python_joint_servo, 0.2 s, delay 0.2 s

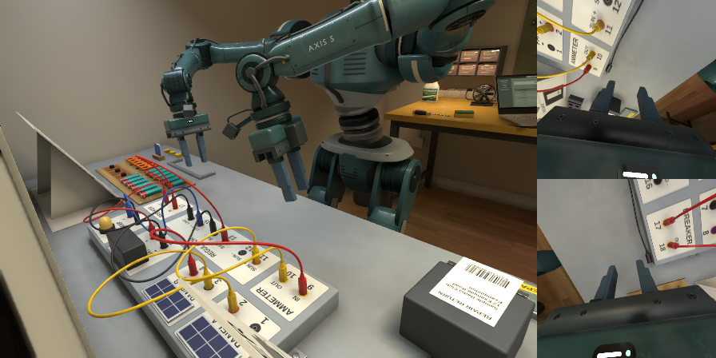R joints 94 51 -105 101 97 -69 -36, 470 -211 127, 2 18 -98, 99 -12 0, 34. L joints 106 26 -117 87 100 -88 -18, 492 184 162, -8 28 -96, -96 -27 0, 40. Torso joints 458. Base. Camera 860 531 397, -61 -69 -39, -73 68 -7
right.servo_j([1.646, 0.893, -1.834, 1.761, 1.690, -1.213, -0.623])
right.gripper.move(0.034)
left.servo_j([1.844, 0.450, -2.044, 1.513, 1.754, -1.530, -0.320])
left.gripper.move(0.040)
torso.move(0.458)
base.move(0.000, 0.000, 0.000)

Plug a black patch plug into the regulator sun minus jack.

right.servo_j([1.638, 0.886, -1.864, 1.720, 1.631, -1.266, -0.715])
left.servo_j([1.817, 0.280, -2.112, 1.486, 1.660, -1.627, -0.375])
